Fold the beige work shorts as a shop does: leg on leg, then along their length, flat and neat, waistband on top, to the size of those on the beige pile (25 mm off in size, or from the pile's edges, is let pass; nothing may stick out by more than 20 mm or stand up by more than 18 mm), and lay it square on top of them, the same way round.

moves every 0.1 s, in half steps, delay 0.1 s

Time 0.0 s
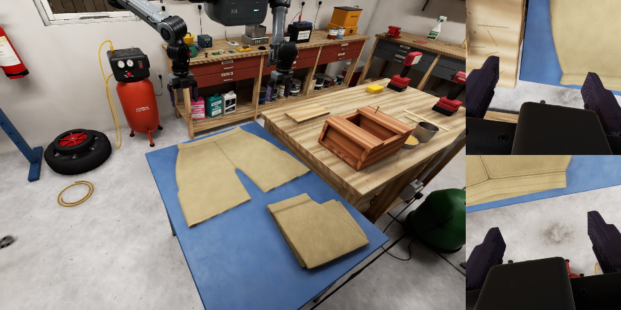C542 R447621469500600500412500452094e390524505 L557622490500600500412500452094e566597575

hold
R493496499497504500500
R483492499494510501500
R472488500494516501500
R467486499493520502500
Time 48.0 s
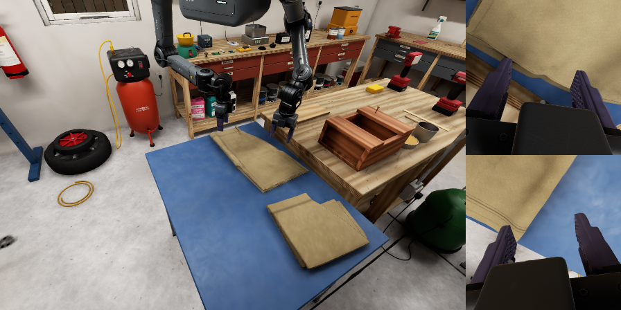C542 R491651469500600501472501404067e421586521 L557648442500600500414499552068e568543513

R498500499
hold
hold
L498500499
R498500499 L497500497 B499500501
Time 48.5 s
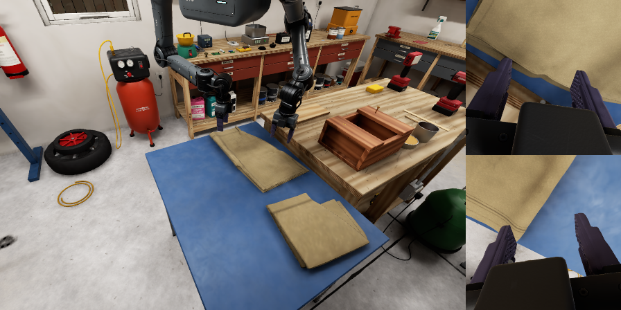C542 R491651469500600501472501404067e421586521 L557648442500600500414499552068e568543513

R498500496 L497500495 B499500502
R500500497500502500500 L497500495500502500500 B499500503
R498498496 L496500492 B499500504
R497500497500502500500 L496500492500502500500 B498500505
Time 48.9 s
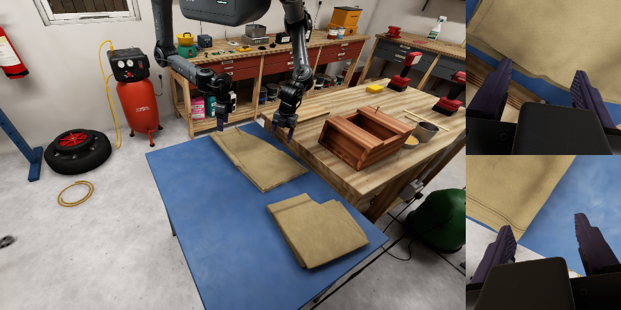C542 R491651468500600501472500404067e421586521 L557648442499600500415499552068e568544513

R497500497500502500500 L495500491 B497499506
R495500496500502500500 L495500491500502500500 B497499507
R494500495500504500500 L492500488500504500500 B497500507
R494500492 L490500484 B497500508
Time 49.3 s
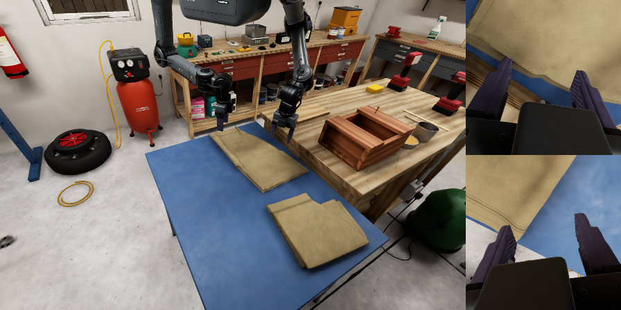C542 R491650469500600501472500404067e421586521 L557648442500600500414499552068e569546514

R496500492500504500500 L491500482500504500500 B496499509
R494500492500504500500 L490500484500504500500 B495499510
R494500492500504500500 L488500483500504500500 B495500511
R495500491500504500500 L488500480500504500500 B495500511
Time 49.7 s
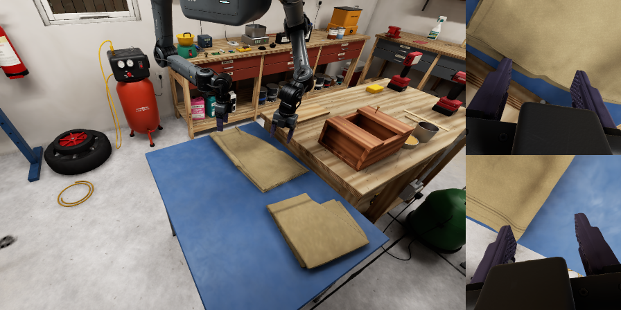C542 R491651469500600501472500404067e421586521 L557648442500600500414500552068e569550516

R493500489500504500500 L487500479500506500500 B495499512
R489500491500506500500 L485500477500506500500 B495499513
R490500490500506500500 L485500477500506500500 B494499514
R490500487500506500500 L486500473500506500500 B494499515
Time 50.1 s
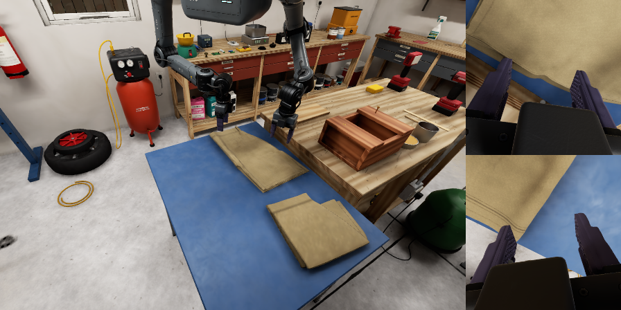C542 R491651469500600501472501404067e421586522 L557648442500600500415500552068e569554517

R492500488500506500500 L486500476500506500500 B494499515
R489500488500506500500 L483500473500506500500 B493499516
R489500485500506500500 L482502472500506500500 B493499516
R490500487500508500500 L482502472500506500500 B493499517
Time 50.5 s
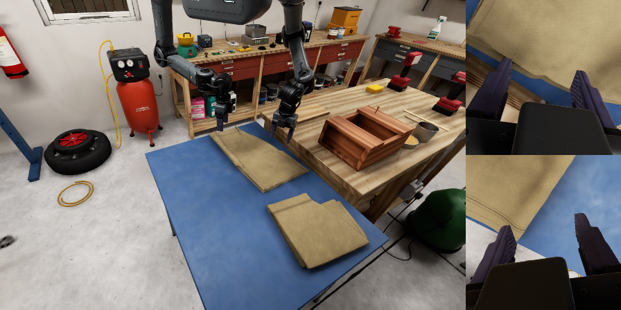C542 R491651469500600501472501404067e421586522 L557648442500600500415500552068e568560519

R489500485500508500500 L481500469500508500500 B492499518
R487500484500508500500 L480500468500508500500 B492499519
R489500485500508500500 L480500468500508500500 B492499519
R487500484500508500500 L479500465500508500500 B492499519
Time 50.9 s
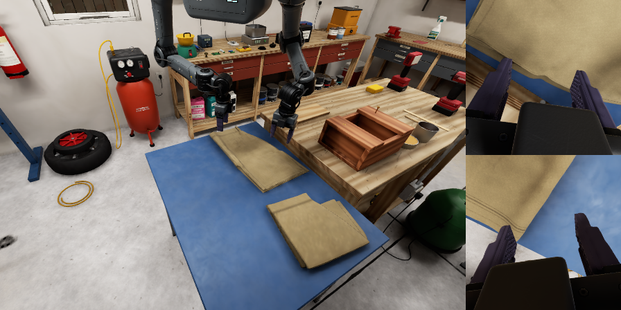C542 R491651469500600501472501404067e421586522 L557648442500600500415500552068e566566520

R486500483500508500500 L479500465501508498500 B491499520
R486500483500508500500 L478500467501508498500 B491499521
R486500483500508500500 L478500464500508500500 B491498521
R486500483500508500500 L479500462500508500500 B491498522
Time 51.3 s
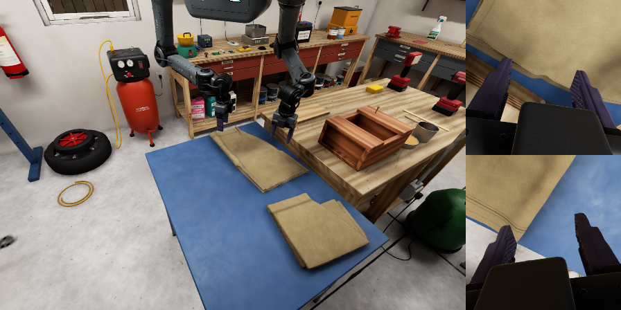C542 R491651468500600501472501404067e421586522 L557648442500600500415500552068e560573520

R486500483500508500500 L476500463500508500500 B490499522
R486500483500508500500 L476500460500510500500 B490499522
R487500481500510500500 L478500461500510500500 B490499523
R484500482499510502500 L473500460500510500500 B490498523
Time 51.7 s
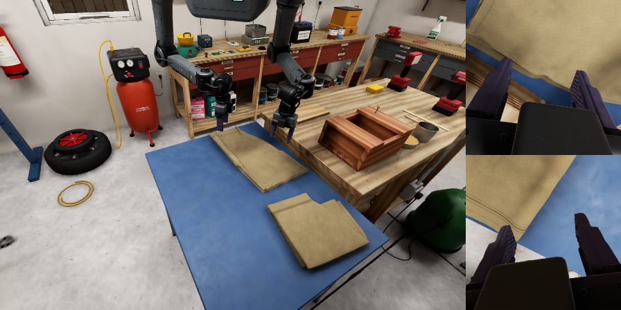C542 R491651469500600501472501404067e421586522 L557648442500600500415500552068e554579520

R484500482499510502500 L473500460500508500500 B490498523
R484500482500510500500 L475500458500508500500 B490498524
R485500480500510500500 L475500458500510500500 B490499525
R485500480500510500500 L475500458500510500500 B490499524
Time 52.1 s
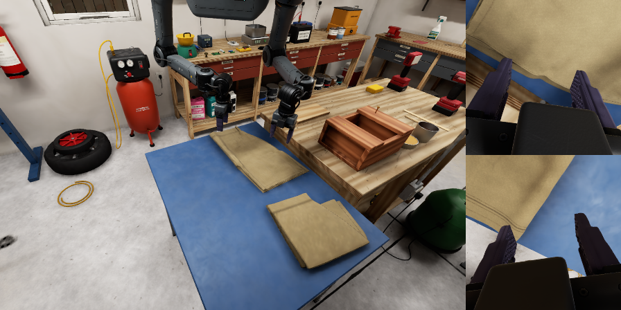C542 R491651469500600501472501404067e421586522 L557648442500600500414500552068e550582521

R484500479500510500500 L476500457500510500500e491514454 B490499524
R484500482500510500500 L473500457500510500500e492514452 B489498525
R484498482500510500500 L473500457500510500500e496510458 B489498525
R484498482500510500500 L475500458500510500500e500508462 B489498525
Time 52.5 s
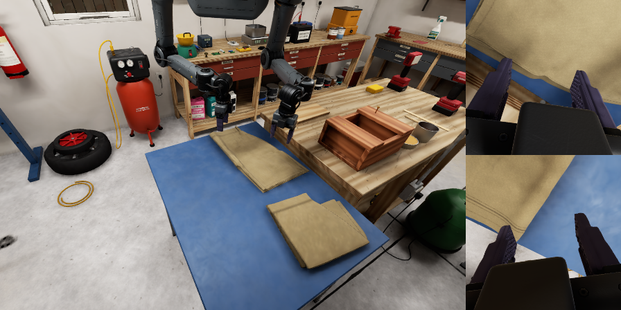C542 R491651469500600501472501404067e421586522 L557648442500600500415500552068e549585520

R484500479500510500500 L474498456500510500500e505506463 B489499525
R484500479500510500500 L474498456500510500500e506506461 B489499525
R484500482500510500500 L475500458500510500500e508506462 B490498525
R482500480500510500500 L473500457500510500500e508506462 B490498525
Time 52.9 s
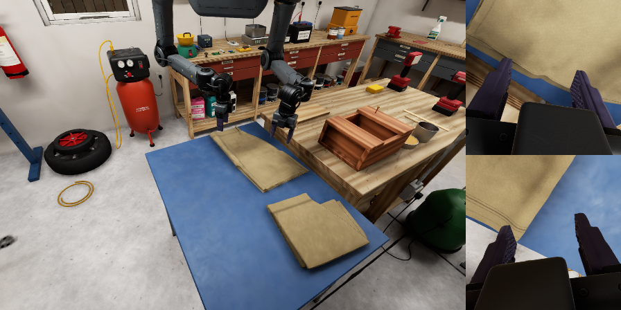C542 R491650469500600501471501404067e421586522 L557648442500600501415500552068e550586520

R482500478500510500500 L471500456499510502500e509504461 B489498525
R485500480500510500500 L475500458499510502500 B489499525
R484500482500510500500 L475500458500510500500 B489499525
R484500479500510500500 L474500456500510500500 B489498525
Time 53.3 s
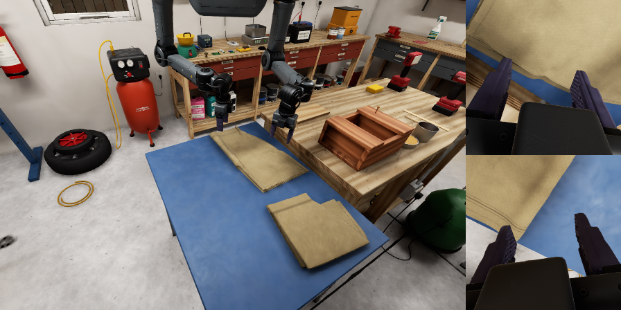C542 R491651469500600501472501404067e421586523 L557648442500600500415500552068e552587521

R484500479500510500500 L473500457500510500500 B490498524
R484500482500510500500 L473500460500510500500 B490498524
R485500480498508499500 L476498460500510500500 B490499524
R484500482500508500500 L476500460500510500500 B490499524
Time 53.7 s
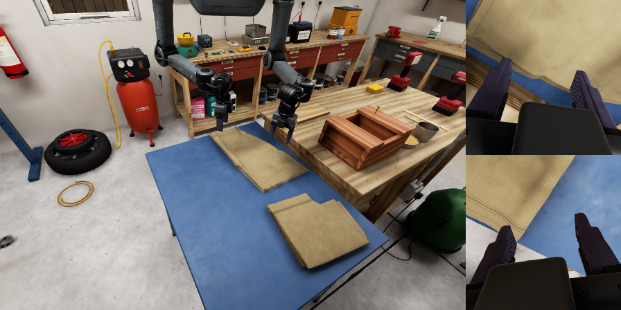C542 R491650469500600501471501404067e421586523 L557648442500600500415500552068e554587521

R484500482499510502500 L475500458500510500500 B490499524
R487500481500510500500 L476498460500508500500 B490498523
R484500482500508500500 L475500461499508502500 B490498523
R486500483500508500500 L475500461499510502500 B490499522
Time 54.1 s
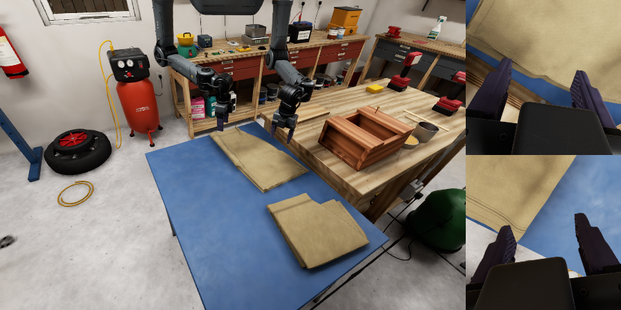C542 R491651469500600501472501404067e421585523 L557648442500600501415500552068e556585522

R487500481500510500500 L479500462500510500500 B490499522
R487500481500510500500 L478498461500508500500 B491499522
R486500483500508500500 L475500464500508500500 B491498522
R486500483500508500500 L477500465500508500500 B491498521
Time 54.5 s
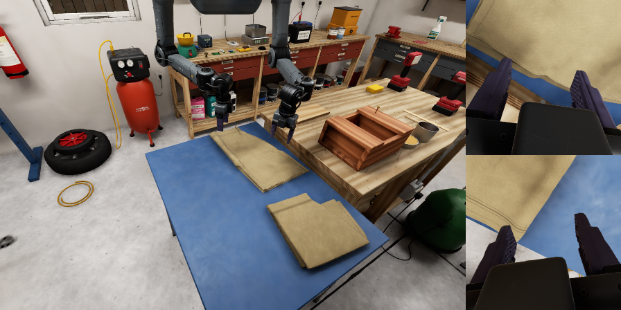C542 R491651469500600501472501404067e421585523 L557648442500600501415499552068e558583522

R486500486500508500500 L478500467500508500500 B491499520
R487500484500508500500 L481500466498508499500 B492499519
R490500484500508500500 L483498468498508499500 B492499519
R487500484500508500500 L480500468499508502500 B492499519
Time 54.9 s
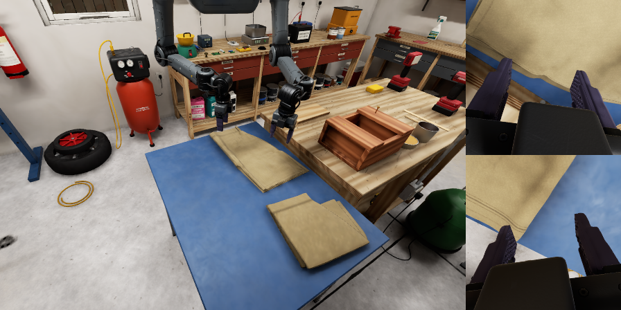C542 R491651469500600501472501404067e422585523 L557648442501600500415500552068e560581523

R487500487500506500500 L481500469499506502500 B492499518
R490500487500506500500 L483500470500506500500 B493499517
R490498487499506502500 L483500470500508500500 B493499516
R489500485499506502500 L483498470500506500500 B493499516
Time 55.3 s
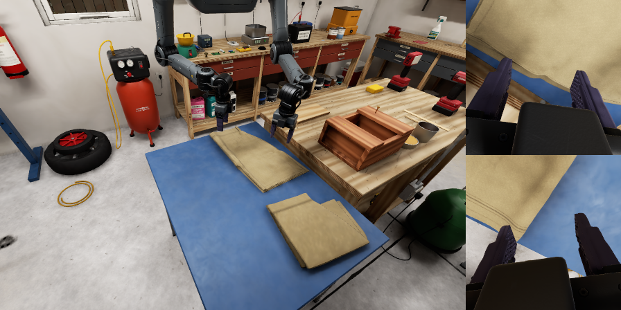C542 R491651469500600501472501404067e421585523 L557648442500600500415500552068e560578524

R489500488500506500500 L483498473500506500500 B493499516
R490500490500506500500 L483500476500506500500 B494499515
R492500488500506500500 L488500477500506500500 B494499514
R492500488500506500500 L488500477 B494499513
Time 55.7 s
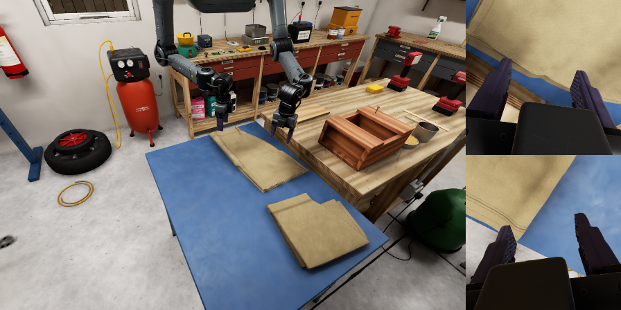C542 R491651469499600501472501404067e421585523 L557648442500600501415500552068e560575524

R492500491500506500500 L488500480500504500500 B495499512
R492500491 L487500481500506500500 B495499511
R493500489500504500500 L488500480 B496500511
R494500492500504500500 L488500483500504500500 B496500510
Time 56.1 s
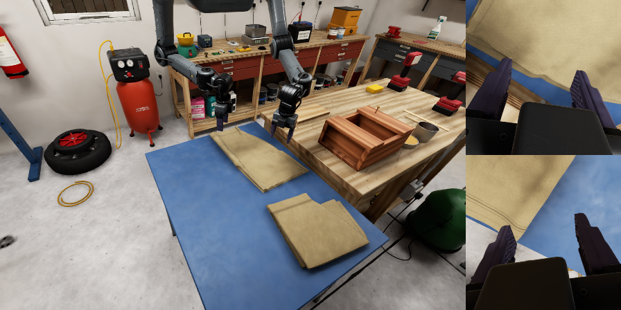C542 R491650469500600501472501404067e421585523 L557648442500600501415500552068e560572524

R495500493500504500500 L491500485500504500500 B496500509
R495500493500504500500 L491498485 B496499508
R495500496 L493500486500502500500 B497499508
R495500493498502499500 L495500488500504500500 B497500507
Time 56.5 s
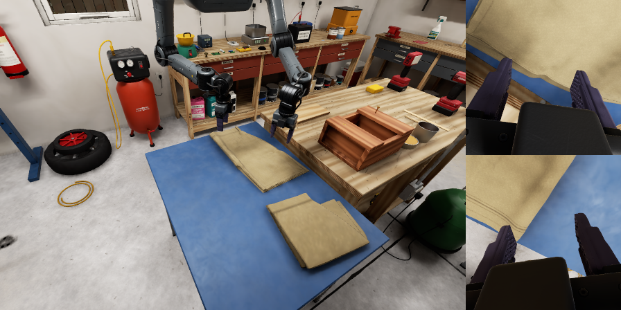C542 R491651469499600501472501404067e421585523 L557648442500600501414500551068e559570524

R497500495500502500500 L495498491 B497500506
R497500497500502500500 L495500493500502500500 B498500505
R497500497500502500500 L495500493 B499499504
R498500496 L496500492 B499500503
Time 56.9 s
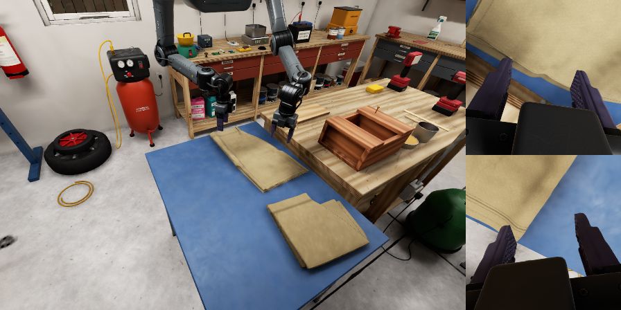C542 R491651469500600501472500404067e421585523 L557648442500600501414500552068e559568524

hold
R500500500 L500500500500502500500 B499500501
hold
hold
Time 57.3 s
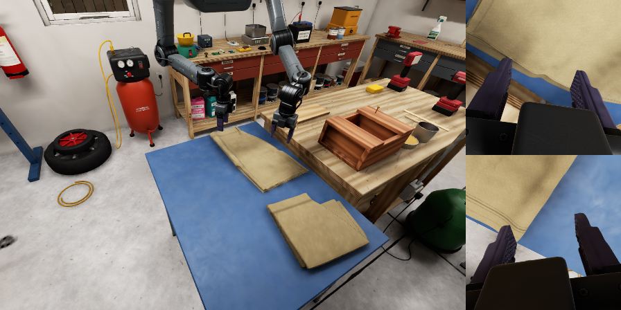C542 R491651469500600501472501404067e421585523 L557648442500600501415500552068e558568524

hold
L501500498
hold
hold
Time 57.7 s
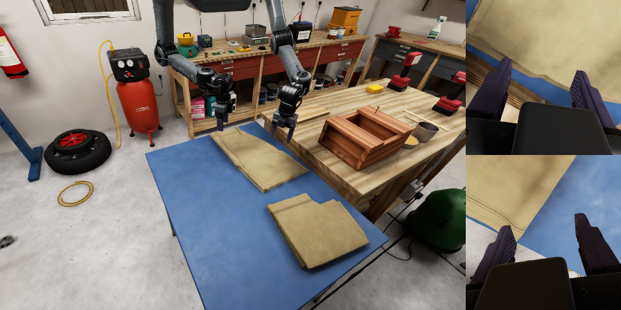C542 R491651469500600501472501404067e421585523 L557648442500600501415500552068e558568523

hold
R506500492500494500508 L499500507500504500508
R513498485500486500500 L499500514500508500500
R518498478500482500500 L500500518500510500500
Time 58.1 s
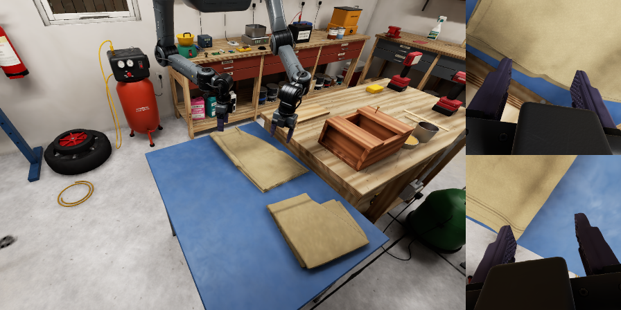C542 R492650467500600501477501403069e423586522 L557648443500600501416500555070e559569525

R519498474500480500500 L498502522500512500500
R521498471500476500500 L497502523500514500500
R524498471500474500500 L497500526500516500500
R527498468500474500500 L498500527500518500500
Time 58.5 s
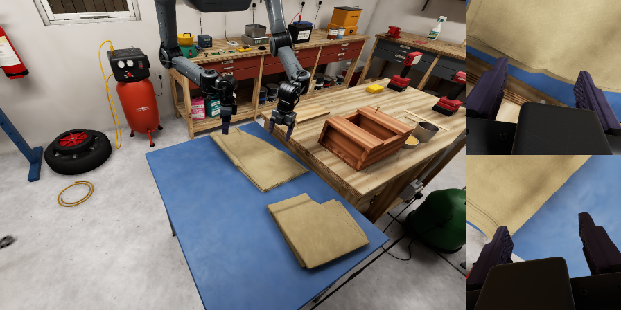C542 R497650461500600501495501400075e429587517 L557648449500600500422500563076e559572529

R525498466500472500500 L497502529500518500500
R526496465498472499500 L497502529500516500500
R526496465498472499500 L497500529500516500500
R526498465500472500500 L497502529500518500500
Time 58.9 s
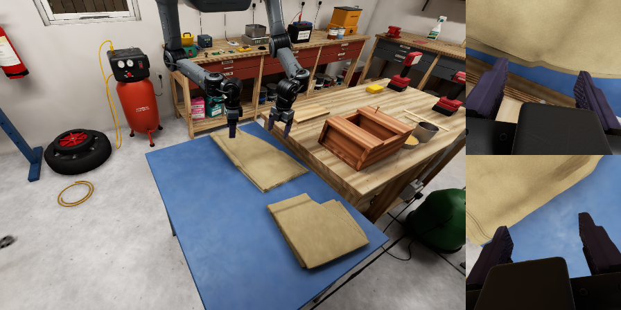C542 R503649454500600500516500401075e436587510 L556648455500600500431500573076e559575535

R526498465500472500500 L497502529500518500500
R527496468500472500500 L497500529502516501500
R524496471500474500500 L497500526502516501500
R521498471500476500500 L497502523500516500500
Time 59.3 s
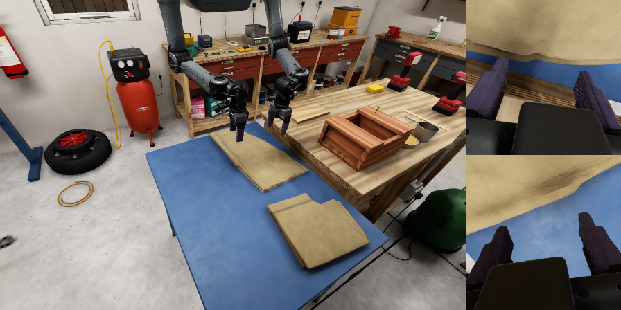C542 R508649446499600500536500407075e443586502 L555648461500600500441500581076e559577539

R520498472498478499500 L498502522500514500500e494510521
R518498478498482499500 L499502520500510500500e486512520
R512498482500486500500 L497500516500508500500e489510517
R507500488500492500500 L498500509500506500500
